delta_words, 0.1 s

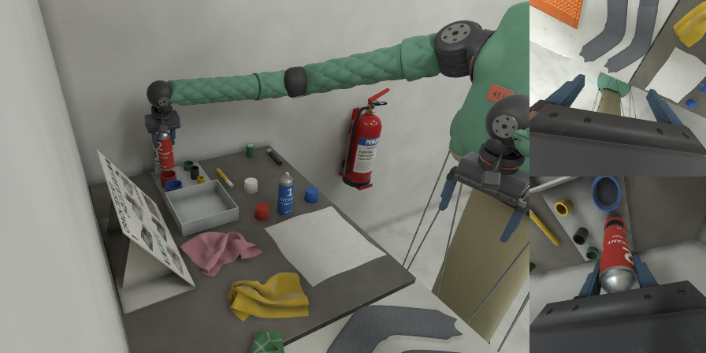R -343 651 1208, -11 97 23, -89 1 -46, 51. L 425 455 569, 0 100 0, -65 0 76, 110. Base. Camera 838, 2 55 84, 100 -3 0

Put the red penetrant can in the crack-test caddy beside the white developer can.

R left 2 down 18 tipaway 0 close 10 L right 1 up 1 away 1 tipaway 0 B500500500
